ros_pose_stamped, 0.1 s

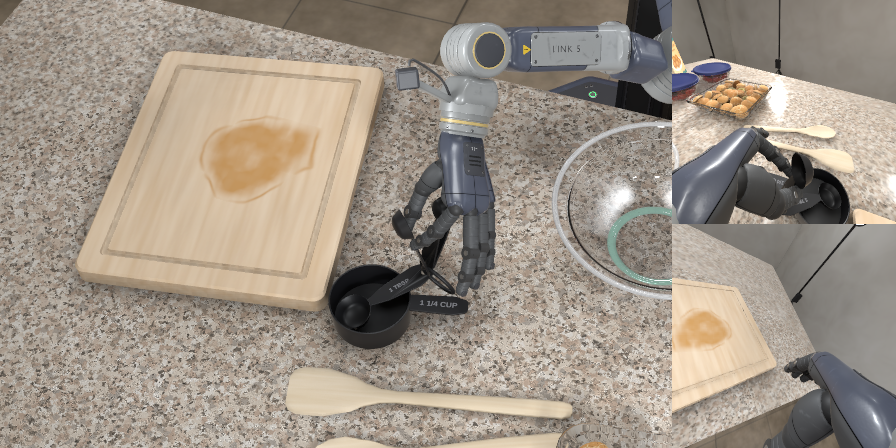R 592 2 256, 0 0 -100, 100 0 0, 96, tips 15 -12 123, 21 106 124, 4 106 125, -13 107 122, -28 104 102. L 627 543 141, 61 1 -80, 4 -100 2, 54, tips 20 -28 125, 21 -55 126, 4 -139 114, -16 -134 108, -36 -120 89. Camera 905 1315 1264, -14 -59 -80, -93 36 -11
right_pose: {position: {x: 0.5924, y: 0.0019, z: 0.2557}, orientation: {x: -0.707, y: -0.707, z: 0.002, w: 0.000}}
right_gripper: {position: 0.0960}
right_thumb: {thumb_x: 0.0149, thumb_y: -0.0120, thumb_z: 0.1231}
right_index: {index_x: 0.0211, index_y: 0.1056, index_z: 0.1242}
right_middle: {middle_x: 0.0039, middle_y: 0.1063, middle_z: 0.1253}
right_ring: {ring_x: -0.0126, ring_y: 0.1067, ring_z: 0.1216}
right_little: {little_x: -0.0282, little_y: 0.1043, little_z: 0.1022}
left_pose: {position: {x: 0.6275, y: 0.5433, z: 0.1412}, orientation: {x: 0.947, y: 0.021, z: 0.320, w: 0.003}}
left_gripper: {position: 0.0543}
left_thumb: {thumb_x: 0.0197, thumb_y: -0.0280, thumb_z: 0.1253}
left_index: {index_x: 0.0205, index_y: -0.0553, index_z: 0.1261}
left_middle: {middle_x: 0.0037, middle_y: -0.1394, middle_z: 0.1141}
left_ring: {ring_x: -0.0160, ring_y: -0.1337, ring_z: 0.1084}
left_little: {little_x: -0.0356, little_y: -0.1204, little_z: 0.0891}

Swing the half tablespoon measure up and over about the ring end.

right_pose: {position: {x: 0.5921, y: 0.0020, z: 0.2559}, orientation: {x: -0.707, y: -0.707, z: 0.001, w: 0.000}}
left_pose: {position: {x: 0.6268, y: 0.5435, z: 0.1409}, orientation: {x: 0.947, y: 0.020, z: 0.322, w: 0.001}}
left_gripper: {position: 0.0515}
left_thumb: {thumb_x: 0.0199, thumb_y: -0.0301, thumb_z: 0.1249}
left_index: {index_x: 0.0204, index_y: -0.0529, index_z: 0.1254}
left_ring: {ring_x: -0.0160, ring_y: -0.1338, ring_z: 0.1082}
left_little: {little_x: -0.0355, little_y: -0.1205, little_z: 0.0890}
